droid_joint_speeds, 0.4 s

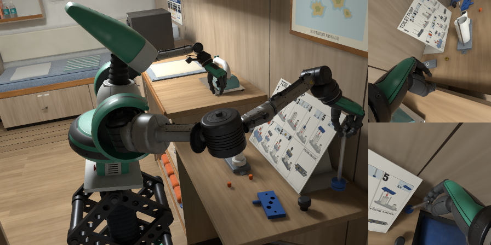R joints 109 46 -90 72 73 -68 36, 684 -292 1036, 0 -1 -100, 99 -13 0, 2, tips 15 37 124, 24 53 126, 6 55 125, -10 43 56, -22 42 51. L joints 92 84 -77 96 114 -67 -42, 493 379 974, -1 -1 -100, -64 77 0, 11, tips 15 -28 124, 15 -66 126, 6 -44 74, -10 -40 66, -22 -39 60. Torso joints 221. Base. Camera 65 -1104 1550, 15 89 -42, 97 -21 -10

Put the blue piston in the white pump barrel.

[0.25, 0.34, 0.04, 0.65, 0.18, -0.22, -0.02, 1.00, 0.000, 0.003, -0.002, 0.000, 0.000, 0.000, 0.000, 0.000, 0.000, 0.000, 0.000, 0.000, 0.000, 0.000, 0.000, 0.00, -0.01, 0.00, -0.01, 0.00, 0.00, 0.00, 0.88, 0.000, 0.000, 0.000, 0.000, 0.000, 0.000, 0.000, 0.000, 0.000, 0.000, 0.000, 0.000, 0.000, 0.000, 0.000, 0.002, 0.000, 0.000, 0.000]
